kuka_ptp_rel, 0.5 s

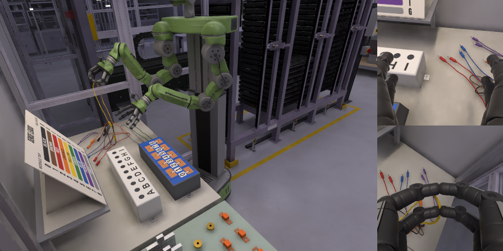R joints 15 -20 78 92 43 -119 97, 559 -312 1209, 79 -16 -59, 14 -89 43, 0, tips 18 -6 131, 18 5 132, -18 6 132, -18 -8 132. L joints -41 -20 46 90 129 71 -78, 558 -69 1029, 88 -17 -44, -19 -98 0, 126, tips 18 74 147, 18 -74 147, -18 -74 147, -18 74 147. Torso joints 741. Base. Camera 1140 932 1586, -65 -58 -49, -64 76 -6

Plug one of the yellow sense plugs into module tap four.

R: PTP_REL {A1 -3.40, A2 3.21, A3 -0.98, A4 2.78, A5 -8.12, A6 7.12, A7 -2.87}
R: GRIP(0.1)
L: PTP_REL {A1 -0.01, A2 0.10, A3 -0.34, A4 0.15, A5 -0.01, A6 -0.07, A7 0.08}
SET_torso({t1 1.0})
